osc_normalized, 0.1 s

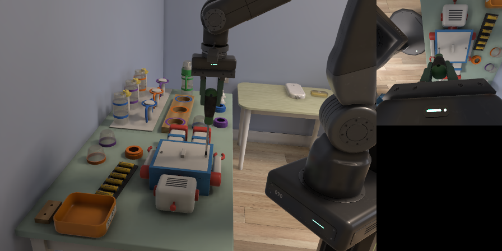R 277 -267 254, 0 0 -100, 83 -56 0, 31. Base. Camera 776 386 585, -49 -75 -45, -85 53 4

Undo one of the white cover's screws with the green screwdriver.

[0.004, -0.001, 0.000, -0.003, 0.001, 0.347, 0.61, 0.000, 0.000, 0.000]
